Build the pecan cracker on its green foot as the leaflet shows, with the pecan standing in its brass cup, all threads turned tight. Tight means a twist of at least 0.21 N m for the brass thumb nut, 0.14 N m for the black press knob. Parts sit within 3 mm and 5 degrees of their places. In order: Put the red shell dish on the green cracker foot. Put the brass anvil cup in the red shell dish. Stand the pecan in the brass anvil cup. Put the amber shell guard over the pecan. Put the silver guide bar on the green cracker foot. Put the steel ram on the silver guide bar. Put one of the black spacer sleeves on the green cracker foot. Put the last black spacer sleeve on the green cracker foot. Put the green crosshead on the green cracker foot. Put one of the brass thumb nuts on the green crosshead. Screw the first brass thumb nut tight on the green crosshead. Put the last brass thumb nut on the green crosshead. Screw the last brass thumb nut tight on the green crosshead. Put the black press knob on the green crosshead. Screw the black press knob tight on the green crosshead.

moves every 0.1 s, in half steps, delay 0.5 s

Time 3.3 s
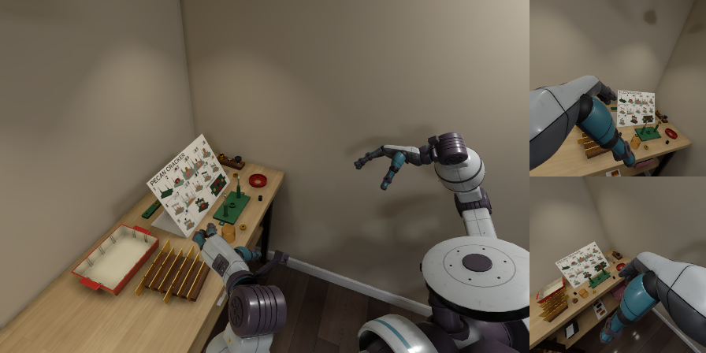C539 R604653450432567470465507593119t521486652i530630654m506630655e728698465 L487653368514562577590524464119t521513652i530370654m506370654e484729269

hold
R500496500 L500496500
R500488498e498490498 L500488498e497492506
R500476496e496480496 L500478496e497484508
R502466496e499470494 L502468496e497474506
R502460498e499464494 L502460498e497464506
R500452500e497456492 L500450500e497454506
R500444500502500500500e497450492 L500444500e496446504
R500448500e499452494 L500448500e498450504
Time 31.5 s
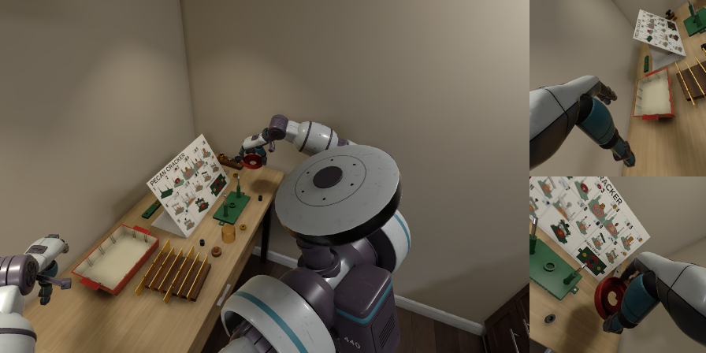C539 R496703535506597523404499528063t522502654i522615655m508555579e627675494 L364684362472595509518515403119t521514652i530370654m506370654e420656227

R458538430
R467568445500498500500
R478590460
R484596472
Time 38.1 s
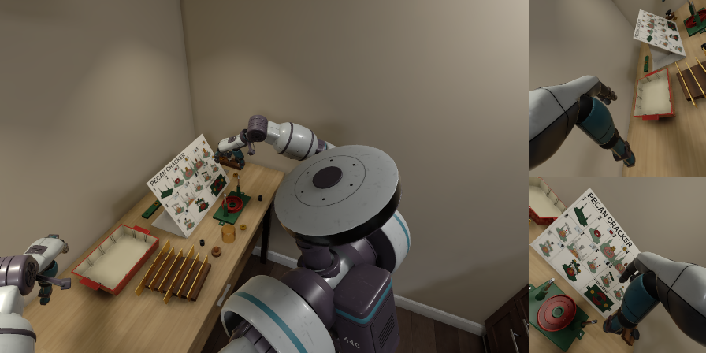C539 R470695518496597523403491521060t522502654i522612655m508554593e605682500 L364684362472595510518515403119t521514652i530370654m506370654e420656227

R472544602492524503500t500509500i500495500
R470544602486524497500t500503500
R473542600483526492500t500502499i501493499m500500499
R473540594483526490500i500497500m500501500e409494508
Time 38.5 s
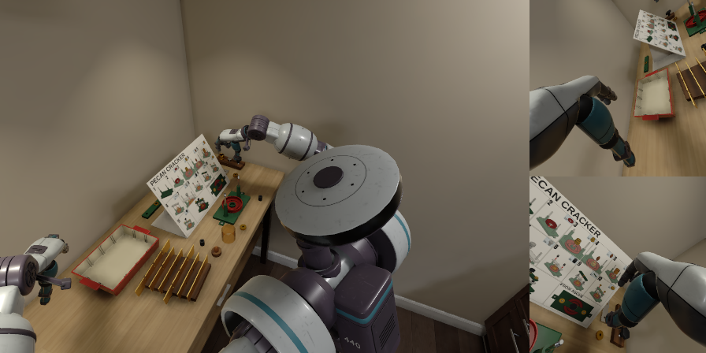C539 R465696538483595526412474540042t521514654i522600655m508554593e606685499 L364683362472595510518515403119t521514652i530370654m506370654e420655227

R476538586483528490500t500504500i500498500e407486505
R479534576481528490500t500504500i500497500m500501500
R482534569481526490500t500500501i500501500m500500501
R482538563485522491500t500501500i500500499
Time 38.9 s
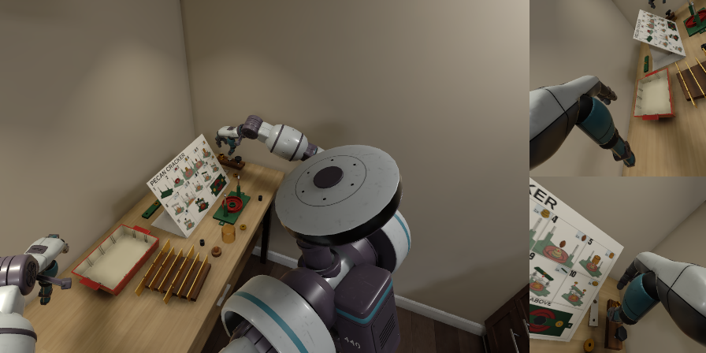C539 R460706560485596522422475557028t521524654i522592655m509554593e594690499 L364683362472595509518515403119t521514652i530370654m506370654e420656227

R482548563493516493500i500502500
R484562563
R487566551502502498500
R493556531
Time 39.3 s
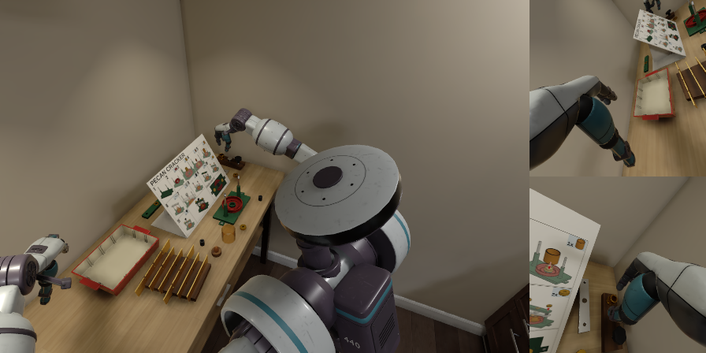C539 R455714579494600507434491574024t522527653i522588655m509555592e573687500 L364683362472595509518515403119t521514652i530370654m506370654e420656227

R497536514
R502518504
R500504500
hold
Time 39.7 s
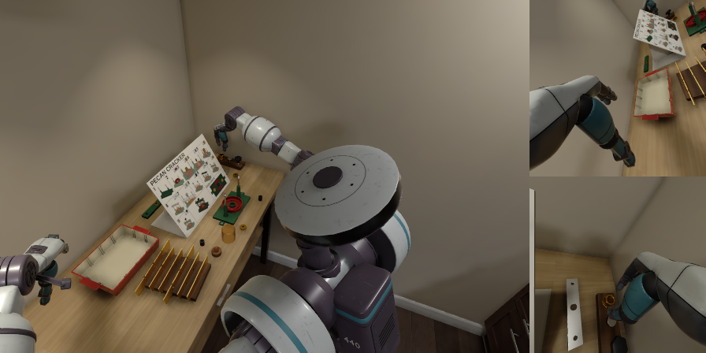C539 R452724592499600498442501582024t522527653i522589655m509555593e554684498 L364684362472595509518515403119t521514652i530370654m506370654e420656227

hold
hold
R500520500
R500538500
